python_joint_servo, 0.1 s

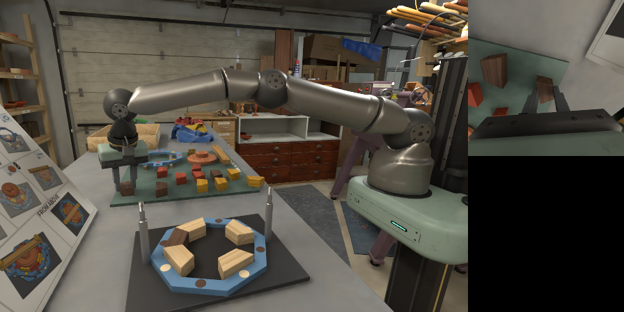R joints 17 70 28 36 -42 73 -107, 778 -161 35, 10 -24 -97, 94 35 1, 29. Torso joints 520. Base. Camera 646 517 293, -24 -93 -27, -97 24 1
arm.servo_j([0.292, 1.217, 0.494, 0.625, -0.726, 1.276, -1.868])
arm.gripper.move(0.029)
torso.move(0.520)
base.move(0.000, 0.000, 0.000)

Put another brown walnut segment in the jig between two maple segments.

arm.servo_j([0.291, 1.213, 0.495, 0.622, -0.725, 1.283, -1.870])
arm.gripper.move(0.018)
